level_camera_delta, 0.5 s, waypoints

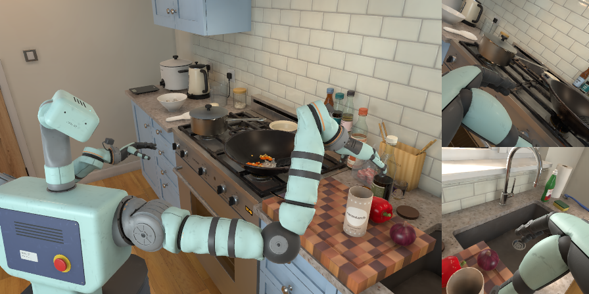R 345 426 752, 32 84 44, 81 0 -59, 81, tips 12 -10 103, 18 89 104, 3 90 105. L -275 549 1112, 98 21 -4, -3 -1 -100, 81, tips 13 10 103, 18 -89 104, 3 -89 105. Camera 721, -1 44 90, 100 3 0

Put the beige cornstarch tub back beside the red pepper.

done
